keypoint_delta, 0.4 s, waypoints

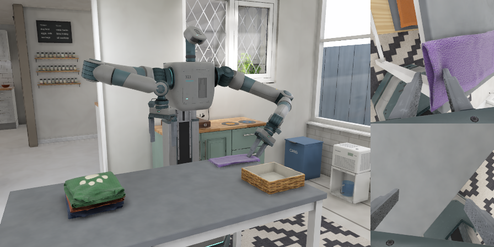R -114 355 1402, 0 100 0, -79 0 61, 128. L 375 514 1624, -57 79 -25, -72 -62 -32, 40. Base. Camera 517, 0 19 98, 100 1 0

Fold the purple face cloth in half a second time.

R500500500 L499498499510509505491492497 B500500500
